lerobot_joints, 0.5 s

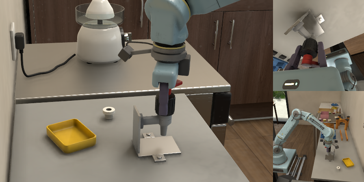R joints -26 33 -44 93 4 76 155, 577 -26 102, 0 1 -100, -37 -93 -1, 45. Torso joints 416. Camera 820 789 495, -20 -89 -41, -98 20 3
{"j1.pos": -26.3, "j2.pos": 33.0, "j3.pos": -44.4, "j4.pos": 93.1, "j5.pos": 4.5, "j6.pos": 76.1, "j7.pos": 155.4, "grip.pos": 62, "t1.pos": 416.4}

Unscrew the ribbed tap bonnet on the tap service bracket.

{"j1.pos": -27.8, "j2.pos": 33.4, "j3.pos": -46.1, "j4.pos": 93.3, "j5.pos": 5.1, "j6.pos": 76.3, "j7.pos": 160.3, "grip.pos": 0, "t1.pos": 416.4}
